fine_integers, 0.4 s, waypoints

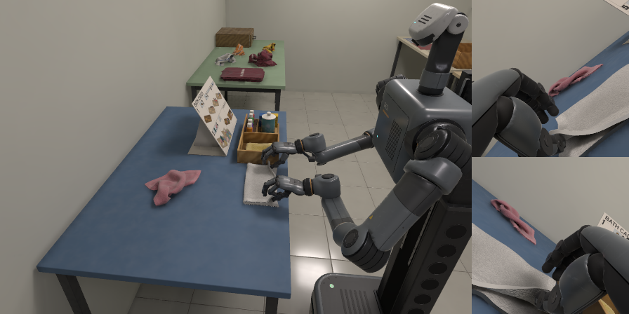R 483 -266 47, 56 4 -83, 82 4 56, 26, tips 17 26 123, 25 68 125, 6 68 124, -13 40 66. L 473 -49 43, 62 -6 -78, -78 7 -62, 26, tips 17 -26 123, 25 -68 124, 6 -68 124, -13 -40 67. Base. Camera 500 901 789, 9 -85 -52, -99 -11 -1
48322,-26576,4675,18414,19332,6052,2574,1707,2564,12349,2543,6802,12463,560,6774,12432,-1311,4031,6649,47252,-4866,4296,-17629,19242,-6729,2550,1681,-2572,12339,2541,-6770,12438,560,-6775,12422,-1307,-3987,6661,0,0,0

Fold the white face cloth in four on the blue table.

45105,-26528,5197,18381,19629,5948,2543,1709,2550,12333,2540,6855,12459,560,6789,12482,-1347,4015,6603,44094,-4788,4765,-17767,19550,-6492,2521,1694,-2554,12325,2495,-6810,12403,560,-6818,12455,-1309,-3987,6686,-1,-2,0
